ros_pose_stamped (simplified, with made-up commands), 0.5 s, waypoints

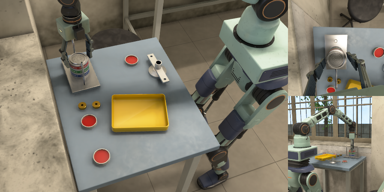R 654 -173 96, 0 0 -100, -95 -32 0, 83. Base. Camera 733 699 929, -24 -58 -78, -95 32 5
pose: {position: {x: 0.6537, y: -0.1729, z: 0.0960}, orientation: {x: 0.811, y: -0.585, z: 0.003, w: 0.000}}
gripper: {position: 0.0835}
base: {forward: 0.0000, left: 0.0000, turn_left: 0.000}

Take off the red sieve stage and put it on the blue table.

pose: {position: {x: 0.6540, y: -0.1725, z: 0.0960}, orientation: {x: 0.811, y: -0.585, z: 0.003, w: 0.000}}
gripper: {position: 0.0642}
base: {forward: -0.0001, left: 0.0001, turn_left: 0.000}
